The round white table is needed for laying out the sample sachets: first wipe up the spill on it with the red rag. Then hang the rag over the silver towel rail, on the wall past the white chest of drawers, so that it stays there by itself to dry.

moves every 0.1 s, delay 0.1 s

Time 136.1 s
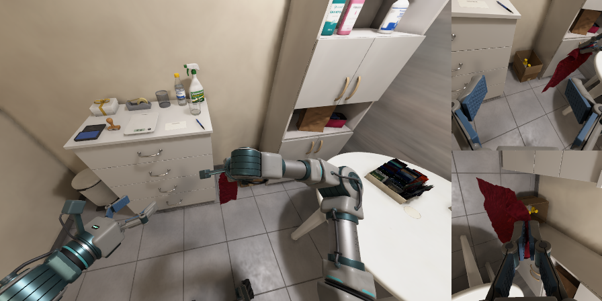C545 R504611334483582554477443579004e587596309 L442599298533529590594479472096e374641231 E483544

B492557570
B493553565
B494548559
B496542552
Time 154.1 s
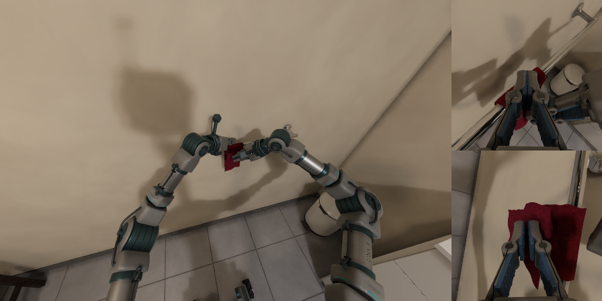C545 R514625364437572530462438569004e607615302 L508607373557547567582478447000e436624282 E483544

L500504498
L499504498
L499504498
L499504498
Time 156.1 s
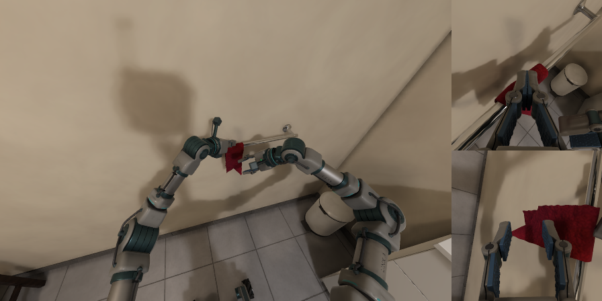C545 R524623347437571531463437568040e620615292 L508610373557547567582478447000e435626282 E483544

R517495467
R513496475
R506497486
R501498495
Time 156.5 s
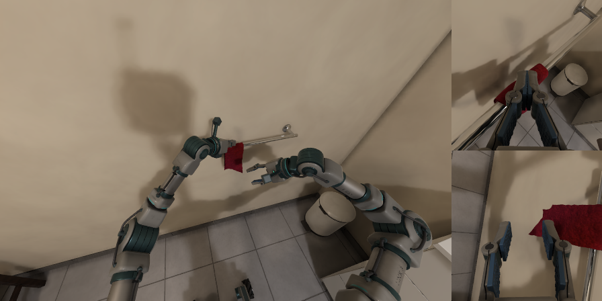C545 R529621336437571531463437568040e627615285 L508610373557547567582478447000e435626282 E483544

hold
hold
hold
hold
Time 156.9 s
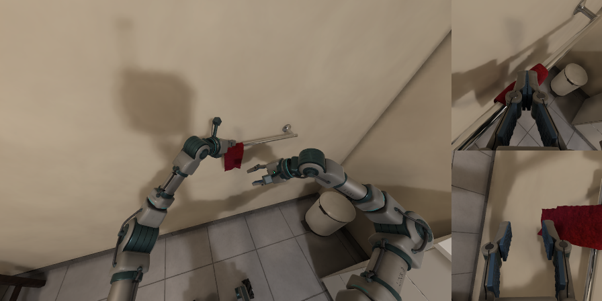C545 R529621336437572530462438569040e627615285 L508610373557547567582478447000e435626282 E483544

hold
hold
hold
hold
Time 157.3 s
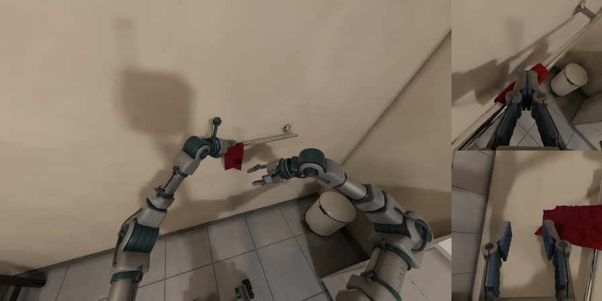C545 R529621336437572530462438569040e627615285 L508610373557547567582478447000e435626282 E483544

hold
hold
hold
hold
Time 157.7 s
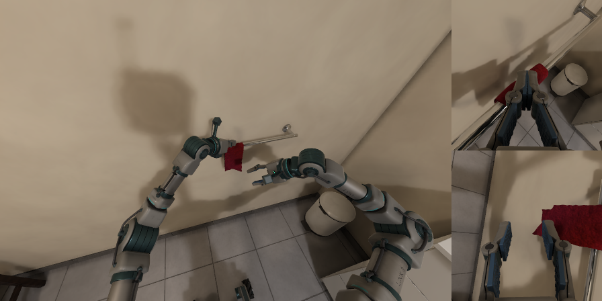C545 R529621336437572530462438569040e627615285 L508610373557547567582478447000e435626282 E483544

hold
hold
hold
hold
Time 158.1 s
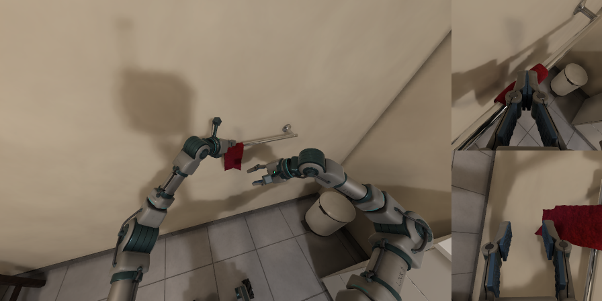C545 R529621336437572530462438569040e627615285 L508610373557547567582478447000e435626282 E483544

hold
hold
hold
hold
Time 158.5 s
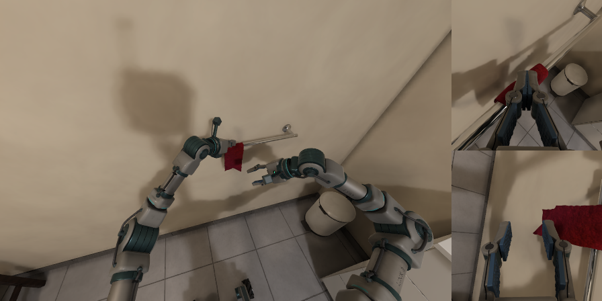C545 R529621336437572530462438569040e627615285 L508610373557547567582478447000e435626282 E483544

hold
hold
hold
hold
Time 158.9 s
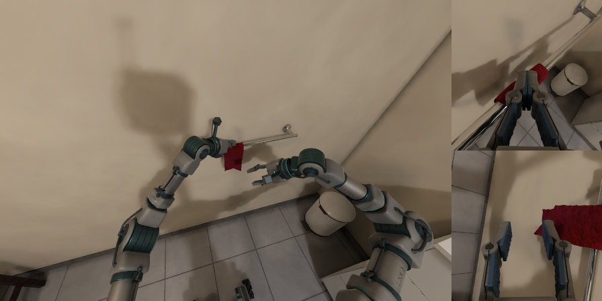C545 R529621336437572530462438569040e627615285 L508610373557547567582478447000e435626282 E483544

hold
hold
hold
hold
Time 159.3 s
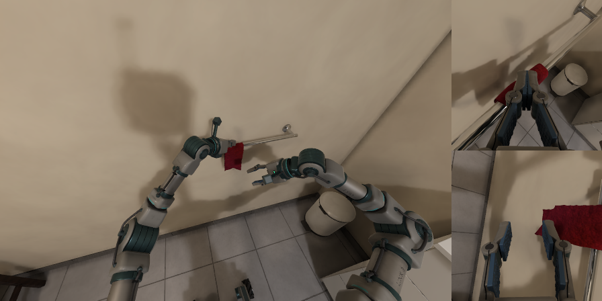C545 R529621336437572530462438569040e627615285 L508610373557547567582478447000e435626282 E483544

hold
hold
hold
hold
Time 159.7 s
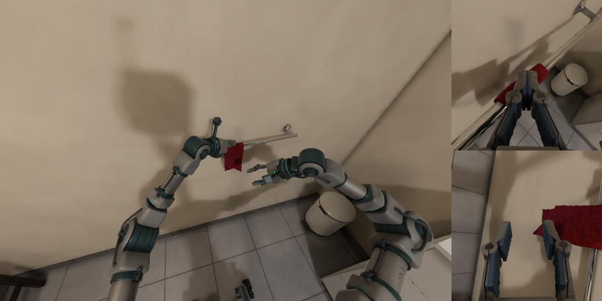C545 R529621336437572530462438569040e627615285 L508610373557547567582478447000e435626282 E483544

hold
hold
L499501501
L498502503
